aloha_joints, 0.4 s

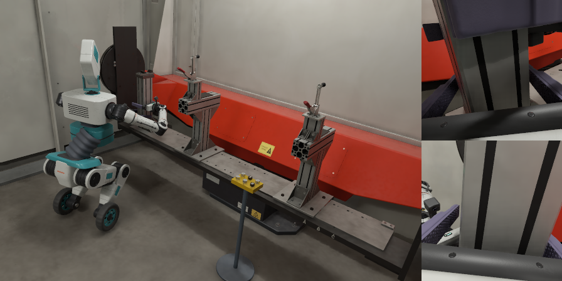R joints 53 37 -49 80 -40 50 -78, 580 -25 225, 18 98 1, 98 -18 0, 128. L joints 59 26 -84 95 -38 -23 -80, 602 -98 133, 69 -72 -3, -72 -69 -1, 128. Torso joints 39. Base. Camera -1538 -1502 1043, 85 33 -41, 39 -92 7
[1.024, 0.454, -1.462, 1.663, -0.656, -0.407, -1.404, 1.00, 0.929, 0.639, -0.848, 1.404, -0.694, 0.872, -1.353, 1.00, 0.039, 0.000, 0.000, 0.000]

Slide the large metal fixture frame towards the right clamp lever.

[1.028, 0.447, -1.491, 1.737, -0.663, -0.430, -1.443, 1.00, 0.904, 0.655, -0.839, 1.482, -0.685, 0.886, -1.373, 1.00, 0.040, 0.000, 0.000, 0.000]
